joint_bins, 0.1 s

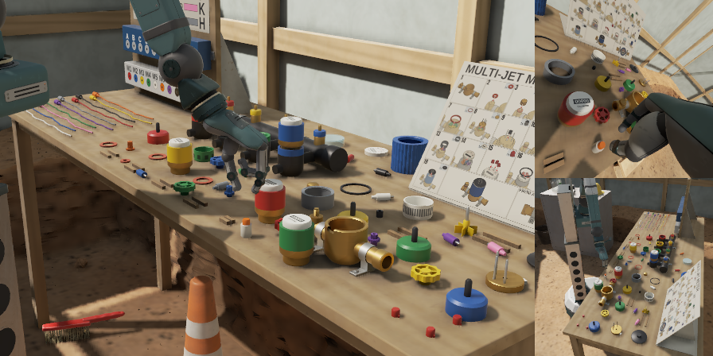R joints 86 41 117 -14 0, 115 -530 99, 0 1 -100, 7 -100 -1, 9, tips 15 30 124, 15 64 126, 7 44 74. Torso joints 724. Base. Camera -943 -1023 504, 87 37 -32, 39 -92 1

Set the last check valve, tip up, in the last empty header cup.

128 128 128 128 128 24 128 128 128 128 128 128 128 128 128 128 128 128 128
